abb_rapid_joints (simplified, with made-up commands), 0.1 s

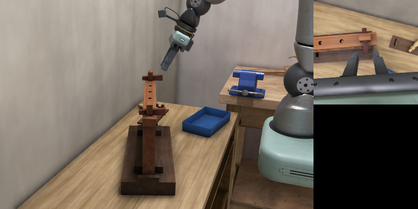R joints -4 -3 -1 126 13 32 -26, 473 49 274, 42 15 -90, 33 -94 0, 30. Torso joints 407. Base. Camera 134 1178 568, 29 -89 -34, -95 -31 2
MoveAbsJ [-4.2,-2.9,-1.3,126.1,13.5,32.0,-26.2], v10, fine, tool0;
g_MoveTo 30.2;
Set_torso [406.7];
Set_base [0.0,0.0,0.0];

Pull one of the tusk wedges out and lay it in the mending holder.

MoveAbsJ [-4.2,-3.0,-1.4,126.3,13.6,32.0,-26.4], v10, fine, tool0;
